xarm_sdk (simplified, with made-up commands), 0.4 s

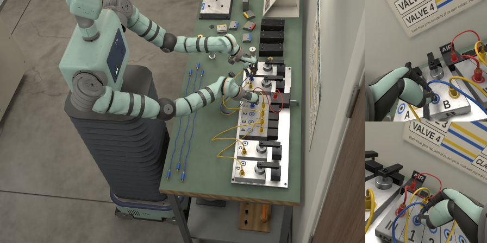R 602 62 84, 6 31 -95, 99 -17 1, 0, tips 14 29 104, 14 45 105, 5 37 57. L 585 226 84, 10 -30 -95, -95 -31 -1, 0, tips 14 -29 104, 14 -46 104, 6 -37 57. Base. Camera 687 -1132 1615, -20 56 -80, 98 16 -13
right.set_servo_cartesian([601.7, 62.1, 83.9, 179.5, -18.6, 80.3])
right.set_gripper_position(0)
right.move_thumb(14.4, 28.7, 103.9)
right.move_index(14.3, 45.4, 104.7)
right.move_middle(5.4, 36.7, 57.0)
left.set_servo_cartesian([585.5, 226.0, 83.9, -179.6, -18.3, -72.0])
left.set_gripper_position(0)
left.move_thumb(14.1, -28.7, 103.7)
left.move_index(13.8, -45.8, 104.3)
left.move_middle(5.6, -36.6, 57.3)
base.move(0.0, 0.0, 0.0)

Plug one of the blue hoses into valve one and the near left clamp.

right.set_servo_cartesian([601.6, 61.5, 79.7, 180.0, -18.0, 80.0])
right.set_gripper_position(3)
right.move_thumb(13.3, 35.2, 102.8)
right.move_index(14.8, 40.3, 103.2)
right.move_middle(5.2, 36.6, 57.4)
left.set_servo_cartesian([585.0, 226.0, 80.0, -180.3, -17.9, -71.8])
left.move_thumb(13.0, -34.0, 102.3)
left.move_index(14.8, -41.5, 102.5)
left.move_middle(5.5, -36.5, 57.6)
base.move(-0.1, 0.0, 0.0)
